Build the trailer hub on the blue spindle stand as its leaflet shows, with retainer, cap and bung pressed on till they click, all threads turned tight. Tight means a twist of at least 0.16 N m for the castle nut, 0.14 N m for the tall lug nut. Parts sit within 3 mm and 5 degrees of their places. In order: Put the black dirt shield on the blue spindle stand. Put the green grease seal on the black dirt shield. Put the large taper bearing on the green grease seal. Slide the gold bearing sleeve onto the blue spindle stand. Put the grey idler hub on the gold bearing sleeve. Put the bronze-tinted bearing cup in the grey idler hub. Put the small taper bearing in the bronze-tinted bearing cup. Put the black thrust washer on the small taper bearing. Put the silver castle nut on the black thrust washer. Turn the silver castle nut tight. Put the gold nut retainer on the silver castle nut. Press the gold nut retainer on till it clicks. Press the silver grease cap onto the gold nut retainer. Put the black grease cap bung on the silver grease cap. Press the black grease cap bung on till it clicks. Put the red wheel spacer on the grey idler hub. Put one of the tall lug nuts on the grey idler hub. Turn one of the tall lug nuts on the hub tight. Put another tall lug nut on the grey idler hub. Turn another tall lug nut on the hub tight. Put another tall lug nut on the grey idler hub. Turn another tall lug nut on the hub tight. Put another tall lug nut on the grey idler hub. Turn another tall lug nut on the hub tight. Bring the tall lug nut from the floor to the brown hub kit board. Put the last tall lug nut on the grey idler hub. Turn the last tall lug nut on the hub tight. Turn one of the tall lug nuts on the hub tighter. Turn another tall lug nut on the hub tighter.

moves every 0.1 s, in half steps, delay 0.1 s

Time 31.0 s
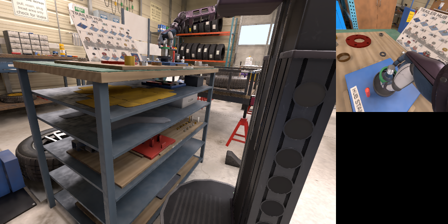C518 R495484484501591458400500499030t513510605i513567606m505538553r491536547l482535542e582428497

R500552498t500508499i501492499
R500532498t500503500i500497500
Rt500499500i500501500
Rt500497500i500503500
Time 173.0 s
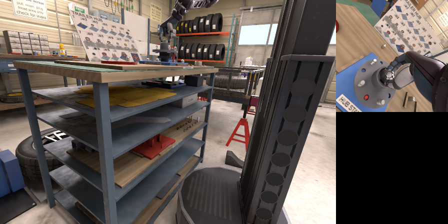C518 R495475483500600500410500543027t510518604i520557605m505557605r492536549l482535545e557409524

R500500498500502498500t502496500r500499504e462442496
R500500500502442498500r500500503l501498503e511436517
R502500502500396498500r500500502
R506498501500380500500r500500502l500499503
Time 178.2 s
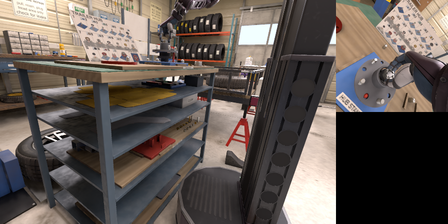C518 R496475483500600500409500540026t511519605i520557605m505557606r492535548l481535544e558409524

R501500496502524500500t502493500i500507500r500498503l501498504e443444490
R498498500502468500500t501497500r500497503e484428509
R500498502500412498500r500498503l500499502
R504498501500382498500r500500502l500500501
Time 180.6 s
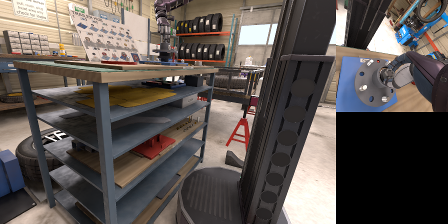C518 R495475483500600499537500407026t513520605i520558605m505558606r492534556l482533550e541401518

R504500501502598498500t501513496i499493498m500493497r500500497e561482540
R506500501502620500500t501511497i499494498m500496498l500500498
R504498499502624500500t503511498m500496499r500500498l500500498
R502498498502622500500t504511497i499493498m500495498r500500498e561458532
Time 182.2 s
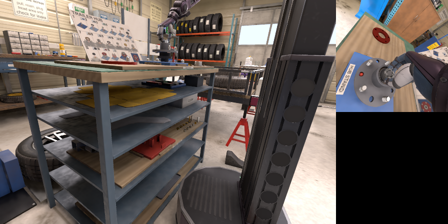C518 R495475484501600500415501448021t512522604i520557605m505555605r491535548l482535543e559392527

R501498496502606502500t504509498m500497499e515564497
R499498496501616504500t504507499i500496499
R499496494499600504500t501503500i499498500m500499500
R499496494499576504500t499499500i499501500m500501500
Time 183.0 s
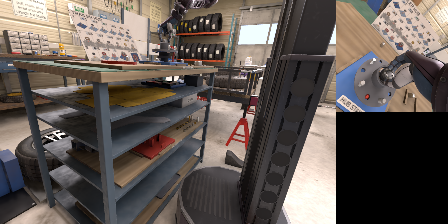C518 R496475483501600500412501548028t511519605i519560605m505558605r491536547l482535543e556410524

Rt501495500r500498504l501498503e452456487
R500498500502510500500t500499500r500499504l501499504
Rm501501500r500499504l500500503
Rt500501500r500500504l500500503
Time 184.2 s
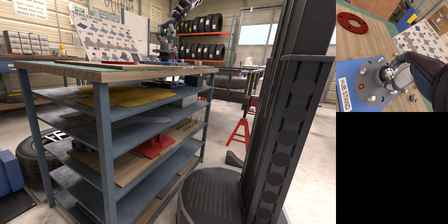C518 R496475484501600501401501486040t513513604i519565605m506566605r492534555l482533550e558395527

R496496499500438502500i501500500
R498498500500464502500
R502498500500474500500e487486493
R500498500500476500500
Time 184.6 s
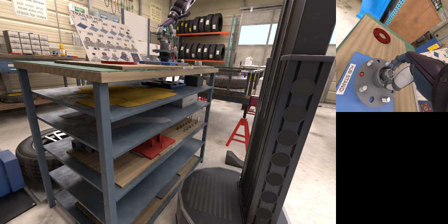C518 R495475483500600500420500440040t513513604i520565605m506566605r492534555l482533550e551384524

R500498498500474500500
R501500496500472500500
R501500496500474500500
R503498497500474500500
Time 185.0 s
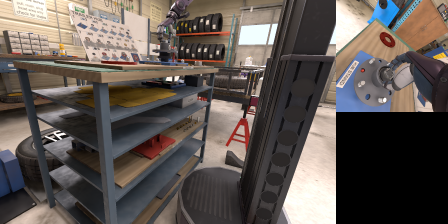C518 R495475484500600500429500429040t513513604i520565605m506566605r492534555l482533550e554388525

R500498498500468500500
R501500496500440500500
R500500498500410500500t500505500i500495500m500496500e472546486
R501498496500388500500
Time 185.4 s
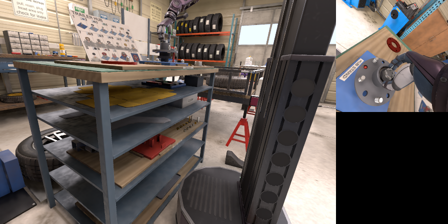C518 R495475484500600501448501415040t513513604i520565605m506566605r492534555l482533550e556395526

R499498496500380500500t500505500i500495500m500496500e424522461
R501500496500376500500t500504500i500495500m500496500
R501500496500386500500t500504500m500496500e415504449
R500500498500454498500t500504500m500496500
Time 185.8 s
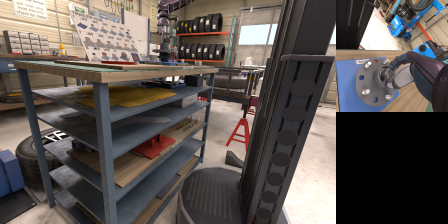C518 R495475484500600500520500402029t513518604i520559605m506561605r492534555l482533550e544400520

R500498500502542498500m500499500
R503500503502604500500t500509498i499495499m499497499r500500498l500500499e572486546
R506500501502622500500t501514496i498492498m499495498l501500498
R502498498502624500500t503515495i498491497m500494497r500500497
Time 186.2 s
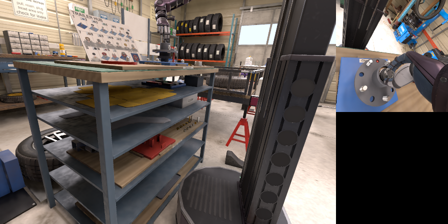C518 R495475484500600500515500401024t512522604i520558606m505558605r492534555l482533550e545400521

R500498498502620500500t504513496m500494498l501500498e552458525
R501498496500592502500t504514496i499487497m500492498r500500498l501500498
R501496496499560504500t503515496r500500498l500500498
R501498496500536502500r500500498l500500498
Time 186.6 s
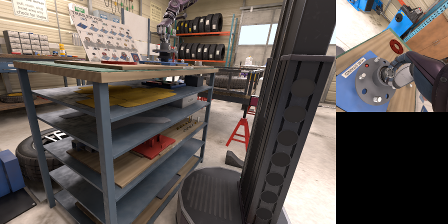C518 R495475484501600501444501417021t512523604i520557605m505556604r492533552l483533547e555393526

R500498498500528500500t503513497i498491498m500496499r500500498l500500498
R501498496500524500500t503510498i498493499m500498500r500500498e480460489
R503498497500524500500t503507499i498495499m500499500r500501498l500501498e489476494
R503498495500524500500t503505499m500501500l500501499
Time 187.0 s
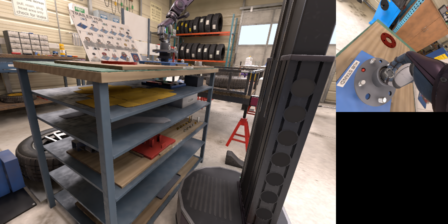C518 R495475484500600500428500431021t512522604i520556606m505556605r492533549l482533545e552386525

R501498496500526500500t503504499i499496499r500502500l500501500
R501500496500526500500t503503499l500500501
R503500497500536500500t502503499i500497499m500501500r500500502l500500502
R503500497500560500500r500499503l500500502
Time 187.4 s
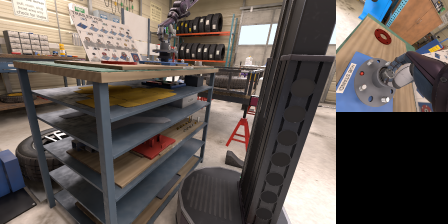C518 R495475484500600500418500443023t512521604i520557606m505557605r492535549l482534544e557390527

R502500498502586500500t502507499i500496499m500499500
R500498500502608500500t504512498i499494498m500496499r499500500e513568495
R498498500502618502500t503513497i499493498m500495498l500500499
R498498498501602504500t501504499i499497499m500498499r500500499
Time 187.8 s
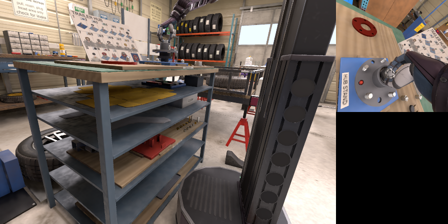C518 R496475484501600500401501488023t512522604i520557606m505557605r492534551l482534546e563403528

R498498498501574504500t499498500i500501500m500502500r501500500l501500500e465528482
R498498498500552500500t499496500i500503500m500505501l500500501
R498498498500546498500t500495500i500505500m500507501
R499500494500544498500t501493500i500509500m500507500r500500502l500500501e453496482
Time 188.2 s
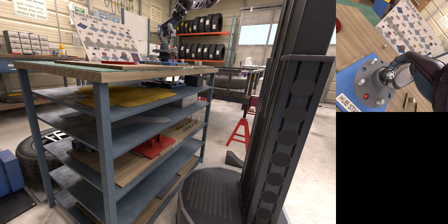C518 R495475484499600500409499541027t511518604i520558605m505558605r492534550l482534546e557409525

Rt502494500i500507500m500505500r499500503l501499502e445454488
R500500500502472500500t501498500i500504500r499499504l501499503e484436507
R502500502500416498500r500500502l500500501
R506500501500384498500r500500502l500500502e563452532
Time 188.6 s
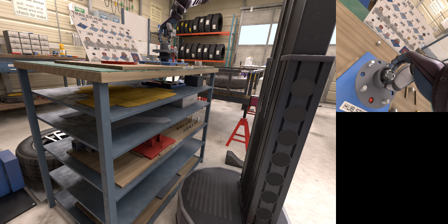C518 R495475483500600500415499552041t513512604i520566605m505565605r492534553l482533548e550403523

R506498499500376498500e556454526
R503498497500376500500
R499498494498386500500
R497496497498418502500
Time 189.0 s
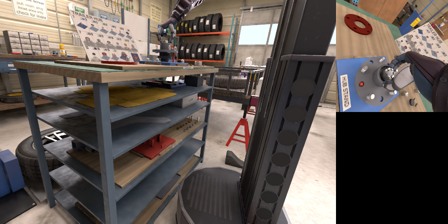C518 R496476484501600501402502479040t513513604i520566605m505565605r492534555l482533550e559395527

R496496501500450502500i500499500e459446481
R498498500500468502500e480478489
R502498500500474500500e493498496
R500498498500476500500
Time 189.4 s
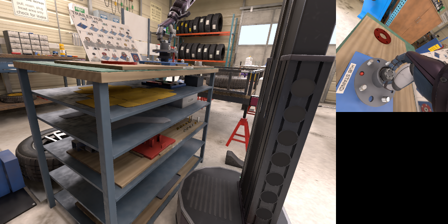C518 R495475484500600501420501441040t513513604i520566605m505565605r492534555l482533550e552384524

R501500496500474500500
R499500494500474500500
R503498497500474500500
R502498498500474500500
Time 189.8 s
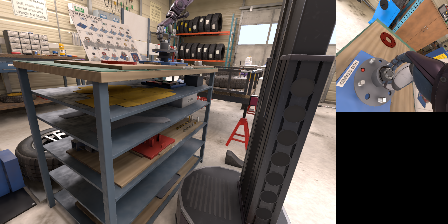C518 R495475484500600500430501428040t513513604i520565605m505565605r492534555l482533550e554388526

R502500498500456500500
R500500498500426500500
R499500496500400500500t500505500i500495500m500495500e463542482
R499498496500384500500
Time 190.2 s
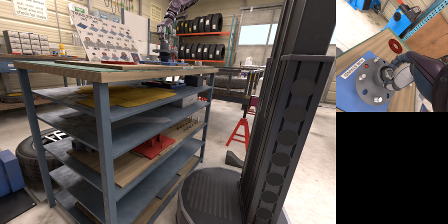C518 R496475484500600501453501412040t513513604i520565605m505565605r492534555l482533550e556396526

R499498496500378500500t500505500i500495500m500495500e421518458
R501498496500376500500t500504500i500495500m500495500
R501498496500394500500t500504500i500496500e421500450
R500500498502434498500t500501500i500499500m500499500
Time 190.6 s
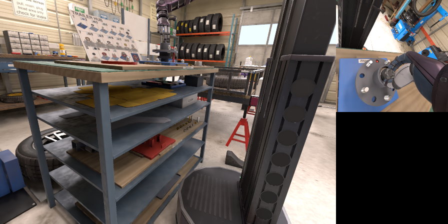C518 R495475484500600500528500404028t513518604i520559606m505559605r492534555l482533550e543401519

Rt500504499i500498499m500499499
Rt501508498i499495499m500496499r500500497l500500498
Rt500506499i499496499m500497499
R502498500500504500500t501507499i499495499m500496499l501500498
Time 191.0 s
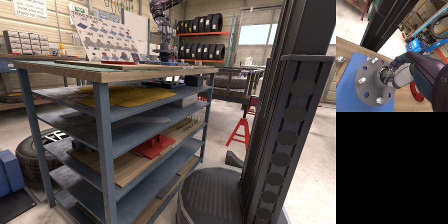C518 R495475483500600500555500416024t513522604i520558605m505558605r492534555l482533549e536400515

R502500500500536500500t501509498i499494498m500494498r500500498l501500498
R502500500502580500500t501511497i499493498r500500498
R502500500502612500500t502512496i499492498m500493497r500500498l500500498e575488549
R502498500500622502500t503513496i499491498r500500498l500500498
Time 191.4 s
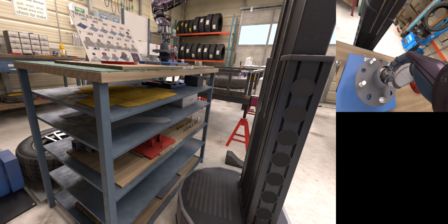C518 R495475483500600500535500406021t511523604i520557605m505557605r492534552l483533547e540400518

R502498498500624502500r500500498e577470541
R502500498500622502500r500500498l500501498
R503498497500598502500t504512497r500501498
R501498496498564502500
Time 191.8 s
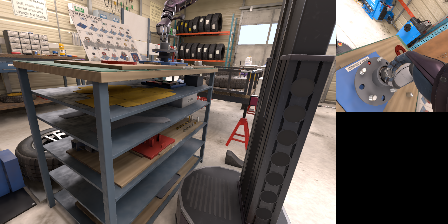C518 R495475484500600501459501409020t511524603i520557605m504556604r492534549l482533545e554395525

R501498496498538502500
R501498496500528500500e478458489
R501498496500526500500e470452485
R503498495500524498500m500496499r500501499l500501499e482468490
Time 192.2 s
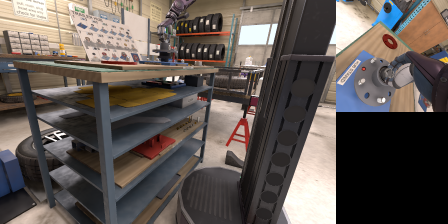C518 R495475484500600500431500427020t512523604i520557605m504555604r492535548l482534544e554388526

R504498493498524500500
R503498495500526500500
R503498497500526502500t504512497i499493498m501497500r499501499
R503498497502530500500t505511497m501498499
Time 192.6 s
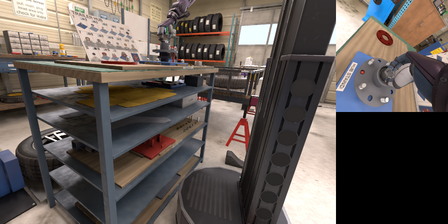C518 R495475484501600500419501441020t511523604i520556605m504555604r492535547l482535543e556389526

R503500495502554500500t505510497
R501500496502582500500t505509498i499494498m500498499
R500498498500606502500
R500498498500616502500t506512497i499493498m500497499e488556487
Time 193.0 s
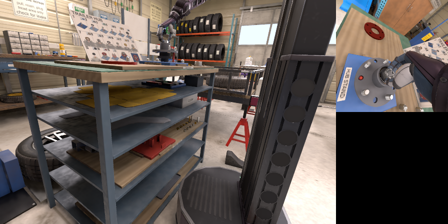C518 R496476484501600501405501468021t511522604i520556605m505556604r491536547l482535543e562399528

R498496498501606504500t503506499i499496500m500498500
R499496496502580502500t501500500i499500500m500500499
R499498496502558502500t503497500i499502500m500503500
R501498496500548500500t505496500i500504499m500505500
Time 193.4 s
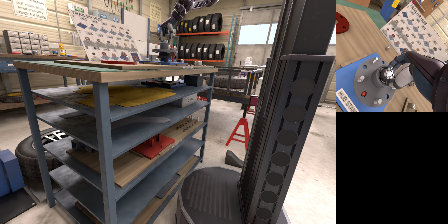C518 R495475484500600500405500532023t506521604i520558605m505556604r491536547l482535543e559408525

R501500496500544500500t505494500i500507500m500508501r500499502l500499502e463504484
R500500498500534498500r500499503l500499503e444458486
R500500500502484498500t501496501r500498506l501498505e474434505
R500498502502428498500r500500504l500499503
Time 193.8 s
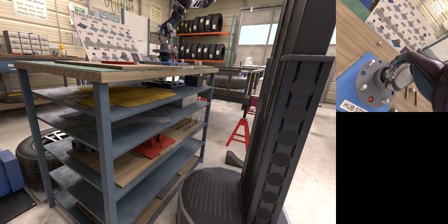C518 R496475483500600499418500557036t512515604i520564605m505564605r491535548l481534544e552408523

R504500501502388498500m500501500r500500502l500500502e557448531
R504498501500378500500t501500500r500500502l500500501e560460527
R503498497498376500500l501500501
R501498494498382500500l501500501
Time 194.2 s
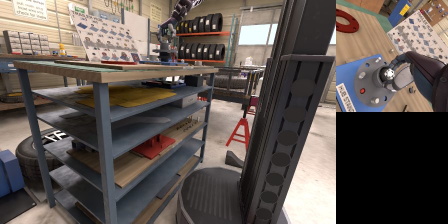C518 R496476484501600501400501502040t512513605i520565605m505565605r491534553l481533548e557397527

R497496497498410502500r500500502l500500501
R496496501500444502500l500500501e455438480
R498498500500466500500e476468489
R502500500502474500500e493494496
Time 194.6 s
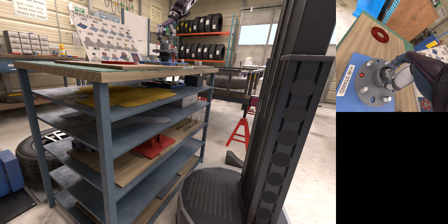C518 R495475483500600500416500445040t513513604i520565605m505565605r491534555l482533549e553385525

R500500498500476500500l501500501
R500498498500474500500
R499498494500474500500
R503500495500474500500
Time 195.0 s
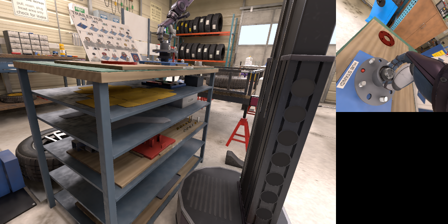C518 R495475484500600501426501432040t513513604i520565605m505565605r491534555l482533550e552386525

R503500497500474500500
R500498498500466500500
R500498498500436500500
R500500498500408500500t500505500i500495500m500496500e472542486
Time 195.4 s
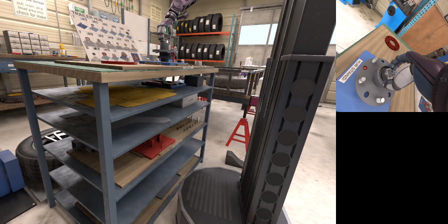C518 R495475484500600501440501420040t513513604i520565605m505565605r491534555l482533550e556393526

R501500496498386500500
R499498496498378500500t500505500i500495500m500496500
R499500496500376500500t500504500i500495500m500496500e414518451
R501500496500392500500t500504500m500496500
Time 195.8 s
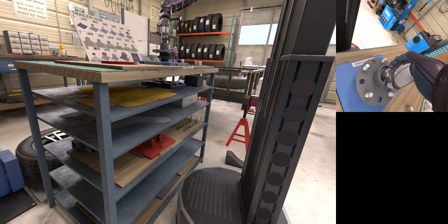C518 R496475484500600500502500400031t513518604i520561605m505561605r491534555l482533550e548400522

R500498498502470500500t500504500i500501500m500496501e471490483
R502498500502556500500t500504499i500498499m500499500
R504498501504616501500t500511497i499495498m500498498r500500498l500500498
R506500499502628500500t501512497i499491498m500497498e582480546
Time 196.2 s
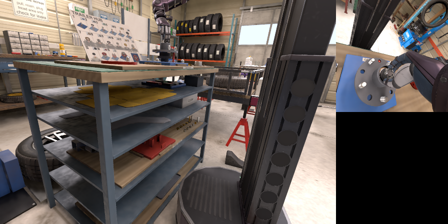C518 R495475483500600500529500404026t513520605i520560605m505557605r491534555l482533550e542400519

R502498498500620500500t501511497m500494498r500500497
R498498498500606502500t503511497i499492498m500491497l501500498e540458521
R499500496500592502500t503508498i499495499m500494498
R501498494500568502500t502502500i499499500m500501500r500500501l500500501
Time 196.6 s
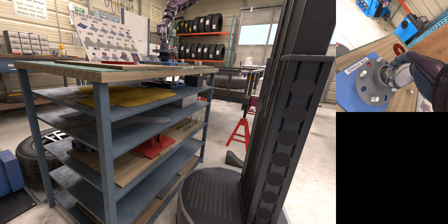C518 R496475484501600501454501411021t510523603i521557605m505557604r491534553l482533548e554395526

R503498497500546502500t502498500i500502500m500505501e478446489
R503498497500530500500t504497500i500504500m500507501e482464490
R503498495500526500500t504494501i500505500m500508501e504492501
R502498492498526500500t503493501i499506500m500505501r500500501
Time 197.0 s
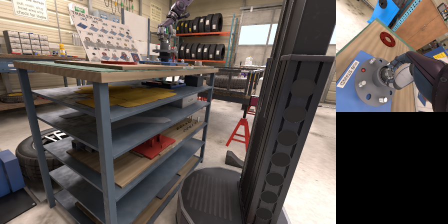C518 R496475484500600501426501433028t509520604i521560605m505560605r491534554l482533549e552385524

R501500496500528502500i499504500l500500501
R502498500500528500500r500500501
R500498500502528500500r500500501
R499498496500528500500
